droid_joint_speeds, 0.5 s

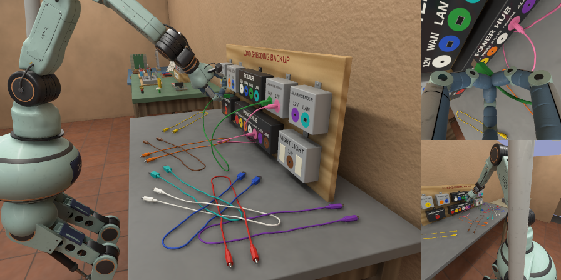R joints 22 17 105 -110 -26 -87, 587 -137 203, 67 13 -73, -72 -9 -68, 1, tips 0 -7 130, 9 4 133, -9 4 133. Torso joints 223. Base. Camera 302 -1107 424, 22 91 -35, 97 -25 -4

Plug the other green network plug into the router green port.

[-0.06, 0.14, -0.25, -0.17, 0.19, 0.42, 1.00, 0.000, 0.000, 0.000, 0.000, 0.000, 0.000, 0.000, 0.000, 0.000, 0.000, 0.000, 0.000, 0.000]
